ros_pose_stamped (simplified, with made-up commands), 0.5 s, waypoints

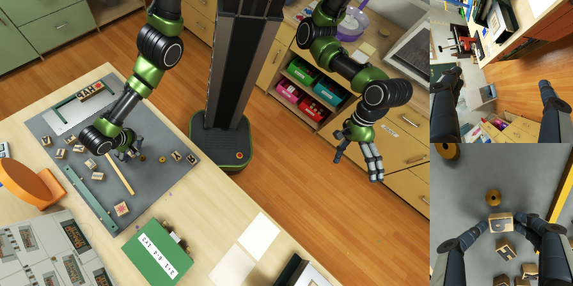R 353 -455 31, 0 -1 -100, 76 -65 1, 46, tips 0 -32 146, 12 31 146, -12 31 147. L 495 295 301, 77 14 -62, -61 -9 -78, 126, tips 0 75 145, 12 -74 147, -12 -74 147. Base. Camera 679 -203 869, -41 10 -91, 2 99 10
right_pose: {position: {x: 0.3530, y: -0.4548, z: 0.0309}, orientation: {x: 0.908, y: 0.419, z: 0.001, w: 0.003}}
right_gripper: {position: 0.0458}
right_thumb: {thumb_x: 0.0000, thumb_y: -0.0320, thumb_z: 0.1456}
right_index: {index_x: 0.0115, index_y: 0.0310, index_z: 0.1462}
right_middle: {middle_x: -0.0115, middle_y: 0.0308, middle_z: 0.1466}
left_pose: {position: {x: 0.4951, y: 0.2947, z: 0.3013}, orientation: {x: -0.685, y: 0.583, z: -0.278, w: 0.336}}
left_gripper: {position: 0.1261}
left_thumb: {thumb_x: 0.0000, thumb_y: 0.0752, thumb_z: 0.1454}
left_index: {index_x: 0.0115, index_y: -0.0740, index_z: 0.1466}
left_middle: {middle_x: -0.0115, middle_y: -0.0740, middle_z: 0.1466}
base: {forward: 0.0000, left: 0.0000, turn_left: 0.000}

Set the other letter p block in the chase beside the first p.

right_pose: {position: {x: 0.3529, y: -0.4548, z: 0.0309}, orientation: {x: 0.908, y: 0.419, z: 0.001, w: 0.003}}
right_gripper: {position: 0.0226}
right_thumb: {thumb_x: 0.0000, thumb_y: -0.0267, thumb_z: 0.1447}
right_index: {index_x: 0.0115, index_y: 0.0241, index_z: 0.1467}
right_middle: {middle_x: -0.0115, middle_y: 0.0254, middle_z: 0.1463}
left_pose: {position: {x: 0.4952, y: 0.2947, z: 0.3013}, orientation: {x: -0.686, y: 0.583, z: -0.278, w: 0.335}}
left_index: {index_x: 0.0115, index_y: -0.0741, index_z: 0.1465}
left_middle: {middle_x: -0.0115, middle_y: -0.0741, middle_z: 0.1465}
base: {forward: 0.0001, left: 0.0001, turn_left: 0.000}
